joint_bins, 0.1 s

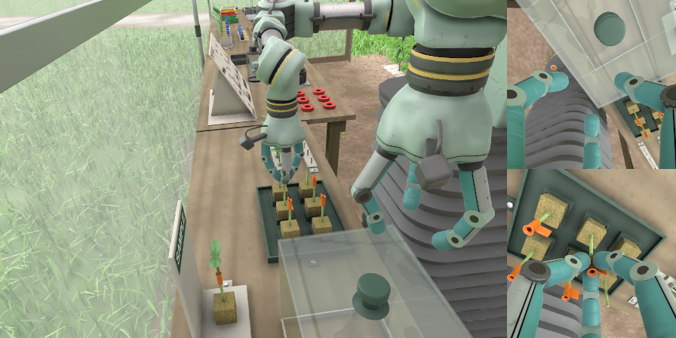R joints 92 15 -98 105 -121 99 -31, 435 -5 131, 0 0 -100, 1 -100 0, 6, tips 0 -10 146, 9 5 147, -10 5 146. L joints 138 68 -121 128 -105 111 20, 346 335 289, 0 0 -100, 100 1 0, 54, tips 0 35 147, 30 -18 147, -31 -17 147. Torso joints 396. Base. Camera 520 596 539, -3 -84 -54, -99 8 -7

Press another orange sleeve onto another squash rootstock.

128 128 128 128 128 128 128 0 128 128 128 128 128 128 128 128 128 128 128 128 128 128 128 128 98 128 128 128 128 128 128 128 128 128 128 128 128 128
